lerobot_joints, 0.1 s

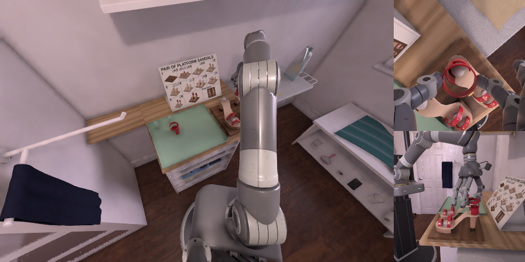R joints -12 48 -23 58 -6 79 70, 801 -7 186, 16 -5 -99, -18 -98 2, 50, tips 0 -38 175, 30 95 176, 0 36 177, -30 94 176. Torso joints 814. Camera 9 168 757, 57 9 -82, 15 -99 0
{"j1.pos": -11.9, "j2.pos": 48.3, "j3.pos": -22.9, "j4.pos": 58.3, "j5.pos": -6.4, "j6.pos": 79.0, "j7.pos": 70.5, "grip.pos": 33, "thumb_x.pos": 0.0, "thumb_y.pos": -37.9, "thumb_z.pos": 175.0, "index_x.pos": 30.3, "index_y.pos": 95.3, "index_z.pos": 176.1, "middle_x.pos": 0.0, "middle_y.pos": 35.8, "middle_z.pos": 177.0, "ring_x.pos": -30.3, "ring_y.pos": 94.2, "ring_z.pos": 176.0, "t1.pos": 813.6}

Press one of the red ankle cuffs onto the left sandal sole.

{"j1.pos": -11.7, "j2.pos": 49.3, "j3.pos": -22.7, "j4.pos": 58.6, "j5.pos": -6.0, "j6.pos": 78.2, "j7.pos": 70.7, "grip.pos": 23, "thumb_x.pos": 0.0, "thumb_y.pos": -5.7, "thumb_z.pos": 164.4, "index_x.pos": 30.3, "index_y.pos": 94.7, "index_z.pos": 176.6, "middle_x.pos": 0.0, "middle_y.pos": -12.4, "middle_z.pos": 156.2, "ring_x.pos": -30.3, "ring_y.pos": 94.4, "ring_z.pos": 175.8, "t1.pos": 812.9}
